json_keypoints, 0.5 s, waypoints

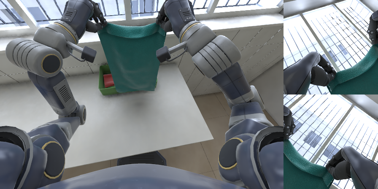R 507 -66 1312, 78 29 -56, 52 19 83, 0, tips 12 46 122, 21 48 125, 1 51 127, -13 47 121, -27 49 109. L 507 131 1312, 78 -28 -56, -52 19 -83, 0, tips 13 -41 124, 21 -45 124, 5 -51 125, -13 -47 122, -28 -49 110. Base. Head 0 58. Camera 103 -3 1485, 53 0 -85, 0 -100 0
{"right": {"points": [413.1, -100.0, 1378.5, 501.4, -67.6, 1303.3, 511.9, -63.8, 1319.9], "thumb": [12.2, 45.5, 122.2], "index": [21.1, 47.8, 124.7], "middle": [1.4, 51.2, 126.8], "ring": [-12.9, 47.1, 121.2], "little": [-27.2, 48.6, 109.4]}, "left": {"points": [413.3, 165.1, 1378.7, 501.9, 133.3, 1303.5, 512.3, 129.5, 1320.2], "thumb": [13.3, -40.7, 123.6], "index": [21.1, -45.0, 123.8], "middle": [4.7, -51.2, 125.1], "ring": [-12.7, -46.8, 121.6], "little": [-27.8, -48.6, 109.6]}, "base": [0.0, 0.0, 0.000], "head": [0.000, 1.011]}

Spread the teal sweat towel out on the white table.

{"right": {"points": [412.6, -99.4, 1378.8, 500.9, -67.1, 1303.7, 511.4, -63.4, 1320.3], "thumb": [19.2, 70.7, 108.8], "index": [18.9, 30.3, 115.7], "middle": [4.5, 40.6, 120.2], "ring": [-12.9, 46.9, 121.1]}, "left": {"points": [412.8, 165.4, 1378.8, 501.4, 133.6, 1303.7, 511.8, 129.8, 1320.3], "thumb": [19.5, -70.5, 108.6], "index": [18.6, -30.2, 116.5], "middle": [5.0, -42.2, 120.2], "ring": [-12.7, -47.5, 121.4], "little": [-27.7, -48.6, 109.6]}, "base": [-20.9, 131.7, 0.059]}
